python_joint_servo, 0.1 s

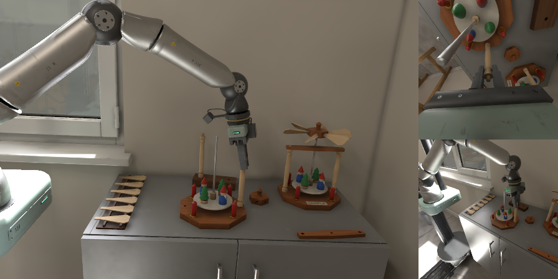R joints -24 45 -8 74 -2 51 35, 675 198 157, 20 -6 -98, 26 97 0, 17. Torso joints 524. Camera 522 -693 492, 5 96 -29, 100 -4 5
arm.servo_j([-0.425, 0.784, -0.139, 1.299, -0.027, 0.892, 0.612])
arm.gripper.move(0.017)
torso.move(0.524)

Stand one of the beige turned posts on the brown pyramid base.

arm.servo_j([-0.425, 0.789, -0.139, 1.304, -0.027, 0.880, 0.613])
arm.gripper.move(0.000)
